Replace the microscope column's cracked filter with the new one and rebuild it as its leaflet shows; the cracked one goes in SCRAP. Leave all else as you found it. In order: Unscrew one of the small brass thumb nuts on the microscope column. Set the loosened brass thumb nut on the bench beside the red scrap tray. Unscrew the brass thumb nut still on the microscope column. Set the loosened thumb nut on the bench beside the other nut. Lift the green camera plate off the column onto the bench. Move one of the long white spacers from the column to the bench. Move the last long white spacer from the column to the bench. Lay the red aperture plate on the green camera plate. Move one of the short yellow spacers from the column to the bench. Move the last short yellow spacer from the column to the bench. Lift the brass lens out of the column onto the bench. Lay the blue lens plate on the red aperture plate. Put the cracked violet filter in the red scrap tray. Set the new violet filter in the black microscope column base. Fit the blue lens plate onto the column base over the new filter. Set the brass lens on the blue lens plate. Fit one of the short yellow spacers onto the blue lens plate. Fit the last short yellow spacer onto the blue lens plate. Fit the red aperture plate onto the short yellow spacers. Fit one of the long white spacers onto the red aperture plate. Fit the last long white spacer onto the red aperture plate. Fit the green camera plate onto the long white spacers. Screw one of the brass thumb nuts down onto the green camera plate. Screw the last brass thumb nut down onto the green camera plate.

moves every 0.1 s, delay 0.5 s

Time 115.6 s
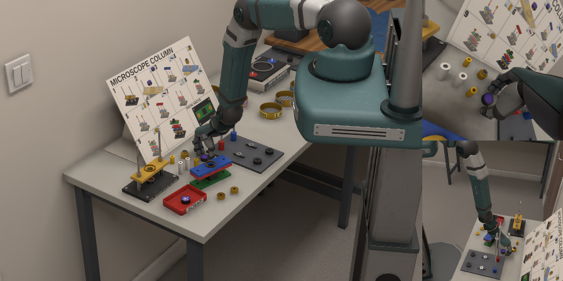C532 R491801713500600500447500585038t515520624i524573626m506574625e522664670

Rt500499500i499500500m500495500
Rt500499500m500495500
Rt500505499i500497499m500499499
Rt500511498i500495499m500499499
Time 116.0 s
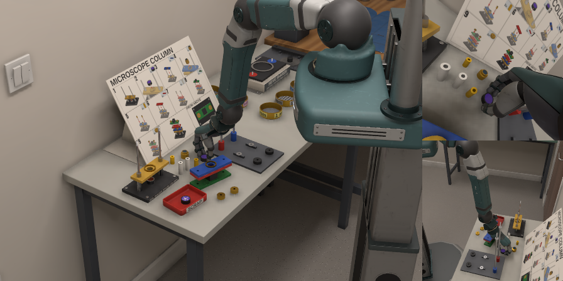C532 R491801713500600500447500585025t515527624i524566625m506567625e522664670

R500498500t500509498i500496499m500500499
R500488499t501508498m500498499
R498475497i499495499m500497499
R494462489500498500500
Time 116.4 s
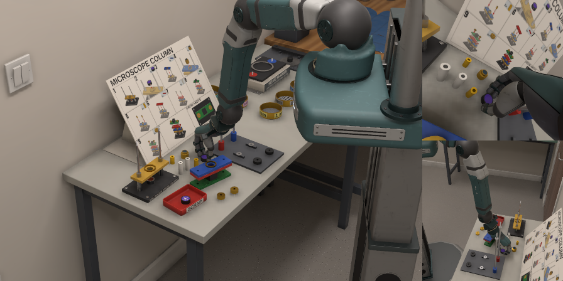C532 R491801713500600500447500585024t515526625i523565625m506563626e522664670

R489455481500496500500
R484456471500493500500t501509498m500496499
R479461463500491500500t501510497i499494498m500496498
R476467457500490500500
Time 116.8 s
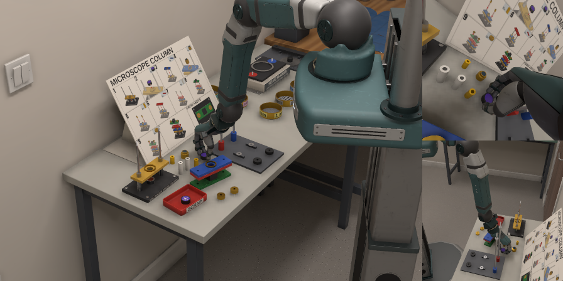C532 R490794712500600500446500584022t515528624i524565625m506565625e521658671

R473471454500489500500
R473474453500489500500
R472475453499489500500
R471475453499488500500
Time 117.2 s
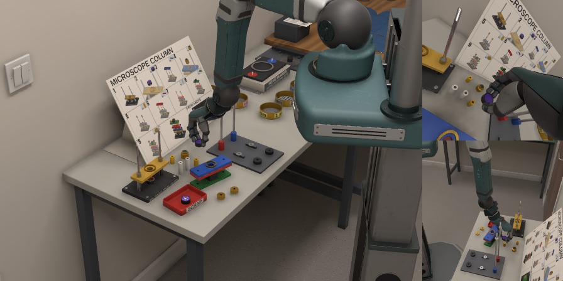C532 R483777700500600501438499578021t515528624i524565625m506564625e515640668

R470476455500488500500
R470481469500491501500
R468489486500494501500
R466505505
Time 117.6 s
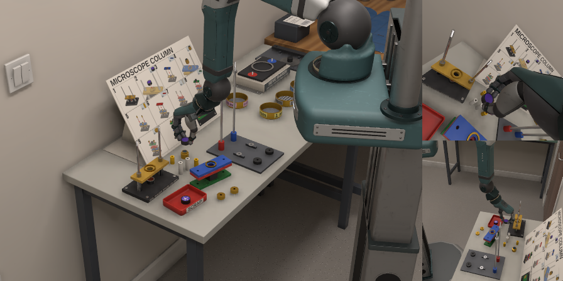C532 R472766681500600501426499568021t515528624i524565625m507564625e506627658

R466522516
R473539516500500500500
R482548511
R492545505
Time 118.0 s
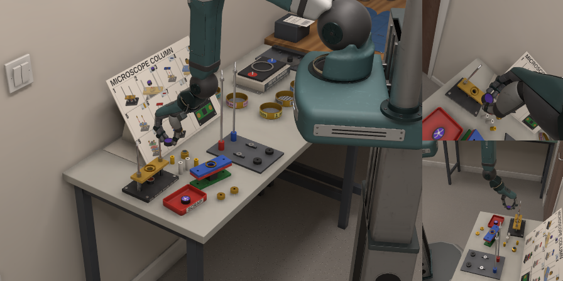C532 R460759671499600501419498558021t515528624i524565625m507564625e500620648

R498534502
R500519501501500501500
hold
hold
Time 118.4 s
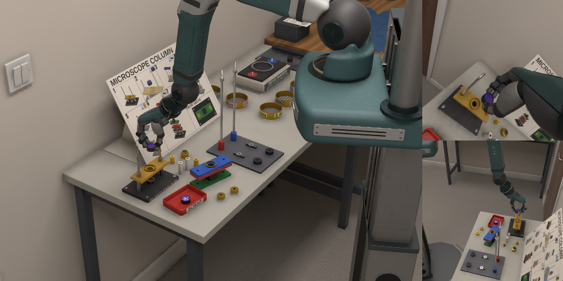C532 R450773677499600501418499558021t515528624i524565625m507564625e497636649

R501500500
Rt502510498
hold
R500500500
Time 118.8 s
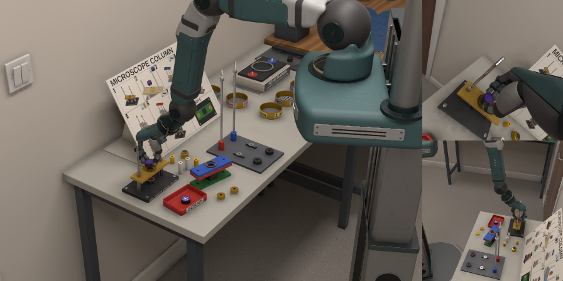C532 R450782678498600501418498558021t515528624i524565625m507564625e497646649

R500501500
R500503501
R501505501
R501505501
R501504500499502501500
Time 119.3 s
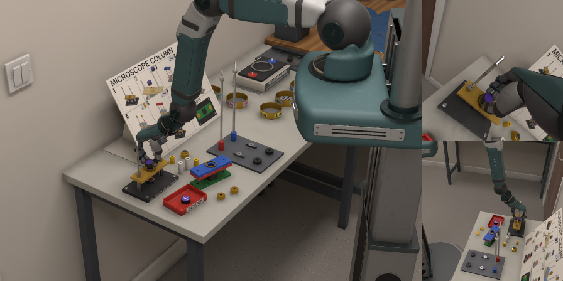C532 R450782678498600501418498558021t516528624i524565625m507564625e497646649

R500503500499503502500
R500502500499503503500
R501502500500503503500
R501501500
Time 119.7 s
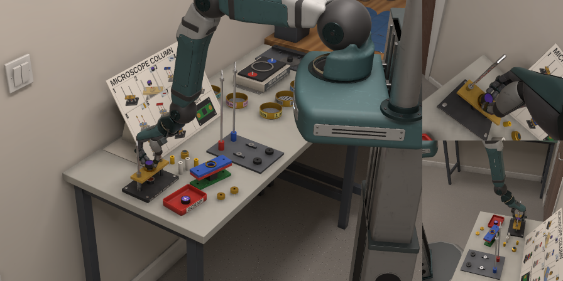C532 R450784678498600501418498558021t516528624i524565625m507564625e497647649

hold
R500500500500500500500
R500500500
Rt501508499i499495499m500498500
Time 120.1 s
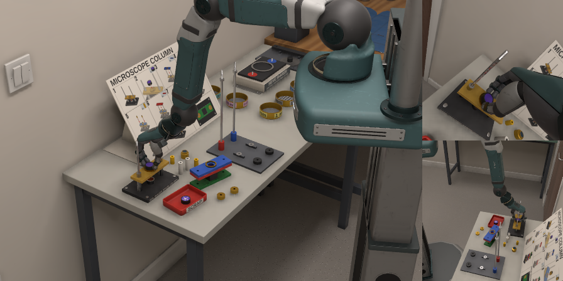C532 R450785678495600500421496561021t516528624i524565625m507564625e497649649

R500499500t500503500i500498500m500499500
R500499500t500499500i500501500m500501500
R500498500t500497500i500503500m500503500
R500496500t500495500i500505500m500505500
R500486500t500483500i500517500m500517500
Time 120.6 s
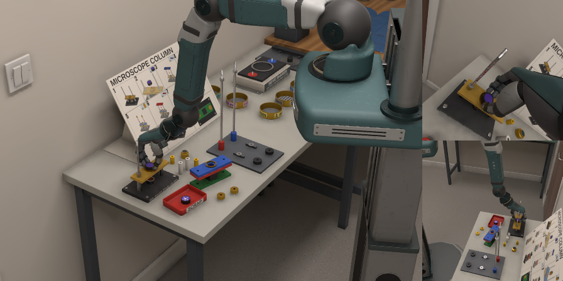C532 R450785678494600500421495562021t516528624i524565625m507564625e497649649

R502475499t500485500m500516500
R509463493
R518459487500499499500
R530469481500499498500
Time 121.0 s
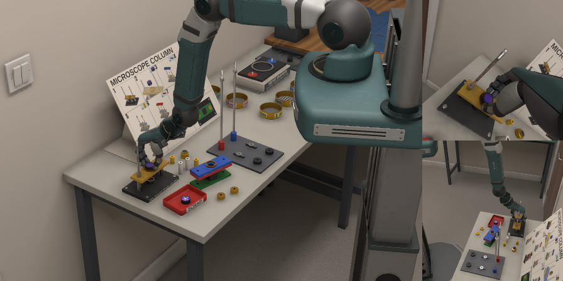C532 R450785678494600500421495562026t516526625i524567625m507566625e497648649

R540486480500500497500
R548502493499503497500
R551511509499507497500
R552516520499511498500t499500500
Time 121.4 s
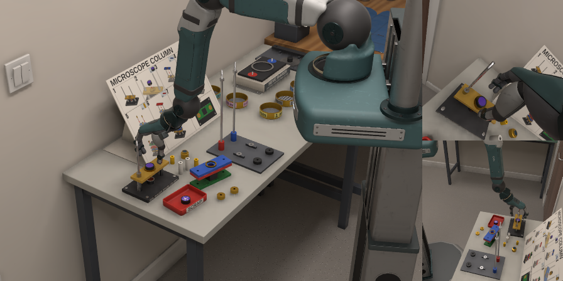C532 R454771675494600501421495561057t516511625i524583626m507583625e497634649

R551517526500512499500
R548520527500512498500
R543524524500511498500
R530527517500507499500
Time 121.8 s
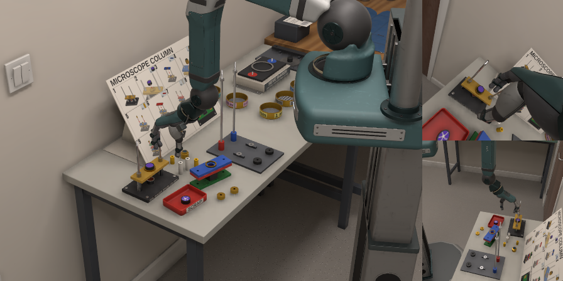C532 R469768671497600501423498563058t516510625i524583626m507583625e501629653

R515526509
R505517503500501500500
hold
R501500501500500500500
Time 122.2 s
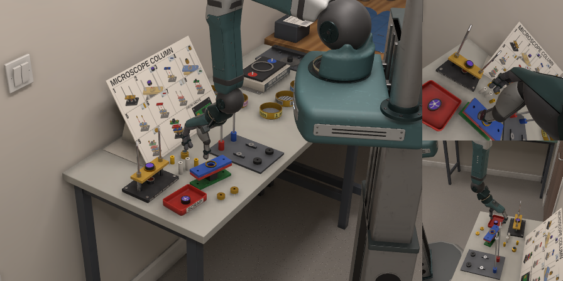C532 R489776681500600500434500575058t515510625i524583626m507583625e511637664

hold
hold
hold
R501505500
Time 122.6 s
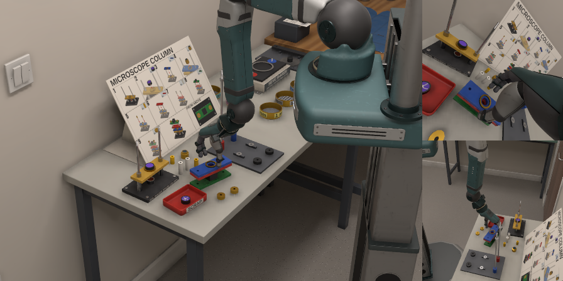C532 R495785684500600500438500578058t515510625i524583626m507583625e513644667

R501510500
R501513501
R501512501
R501508500
hold
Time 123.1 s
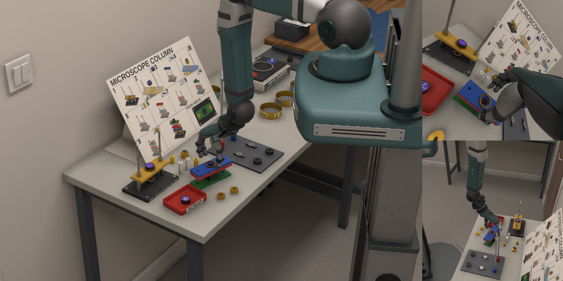C532 R495785684500600500438500578058t515510625i524583626m507583625e513644667

hold
hold
Rt500505500i500495500m500495500
hold
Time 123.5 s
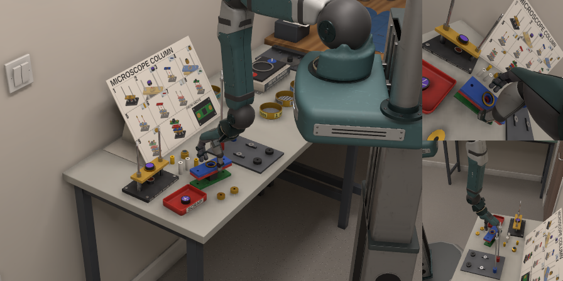C532 R496790684501600500438500578058t515510625i524583626m507583625e514649667

Ri500495500m500495500
Rt500504500i500495500m500495500
Rt500504500i500495500m500495500
Rt500504500i500495500m500495500
Rt500504500i500494500m500501500
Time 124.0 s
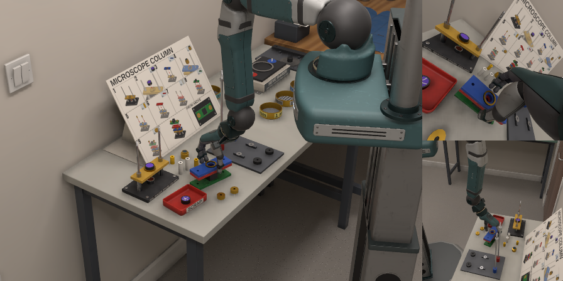C532 R495790684500600500438500578052t515513625i524580626m507580625e514649667

Rt500500499i500494500
Rt500506499i499497499m500497499
Rt501513498i499495499m500492499
Rt502520496i499493498m500490497
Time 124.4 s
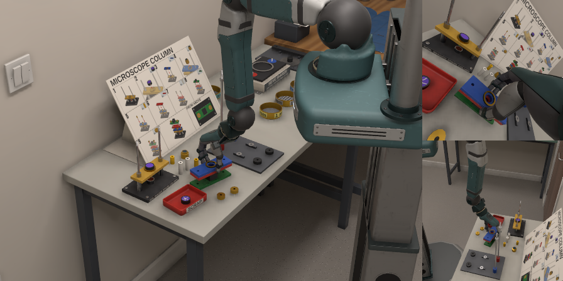C532 R495790684500600500438500578043t515517625i524574626m507574625e514649667

Rt502518497m499493498
R500494500t502518497i499491498m499491498
R500483500
R498468500500499500500
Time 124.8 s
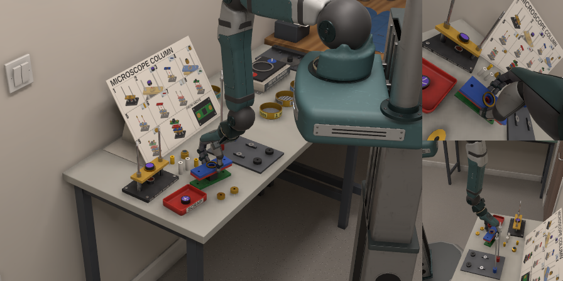C532 R495790684500600500438500578040t515518624i524573625m507573625e514649667

R494455499500498500500
R487448498500497500500
R480448497500496500500
R472451496500494500500
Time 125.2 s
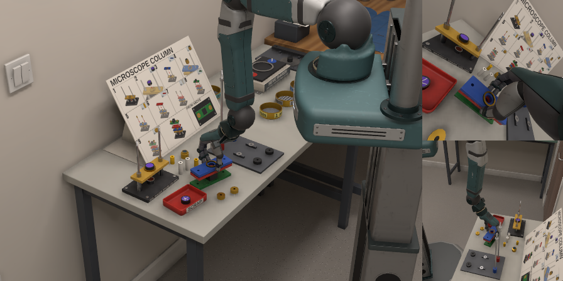C532 R495786684500600500438500578039t515519624i524573625m506573625e514646667

R466456495500493500500
R459462493499492500500
R454468492499492500500
R450474492500492500500
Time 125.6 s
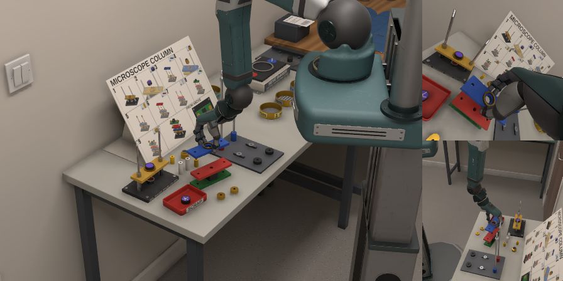C532 R491768684500600501435500576039t515519624i524573625m506572625e512627663

R447478492500491501500
R449488491500492500500
R454500491500493500500t500518496
R466512493500495501500
